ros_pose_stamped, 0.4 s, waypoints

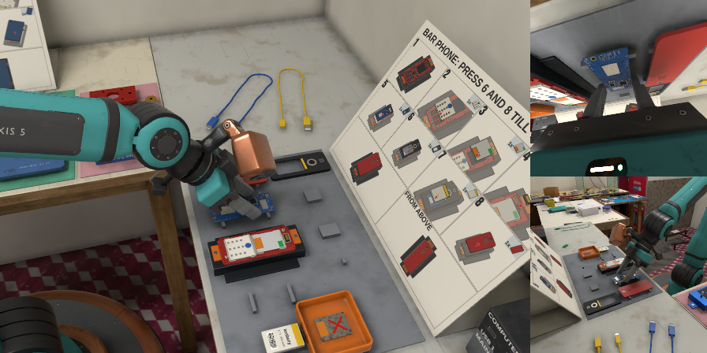R 489 -98 23, 58 -23 -78, 37 93 0, 45. Camera 155 -583 649, 44 57 -69, 80 -60 1
pose: {position: {x: 0.4886, y: -0.0977, z: 0.0230}, orientation: {x: 0.177, y: 0.928, z: -0.062, w: 0.322}}
gripper: {position: 0.0450}

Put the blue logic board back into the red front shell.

pose: {position: {x: 0.4889, y: -0.0979, z: 0.0269}, orientation: {x: 0.177, y: 0.928, z: -0.062, w: 0.323}}
gripper: {position: 0.0381}
